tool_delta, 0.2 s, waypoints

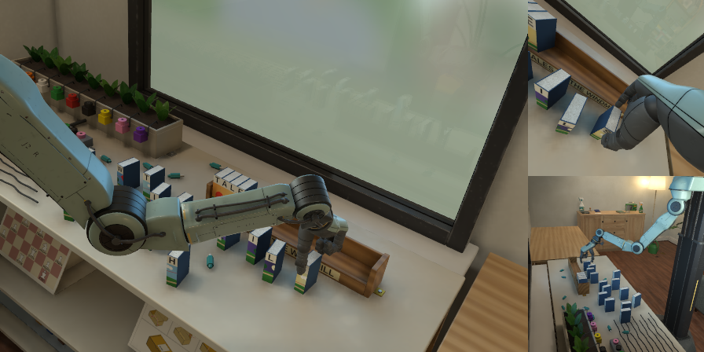R 204 745 901, -1 100 0, 59 0 81, 45, tips 20 12 149, 20 100 150, 8 53 90, -14 48 79. Base. Camera 1591, 6 52 85, 99 -12 0

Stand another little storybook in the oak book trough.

R500500505500500500492t500504500i500495500m500500500r500500500 B500500500
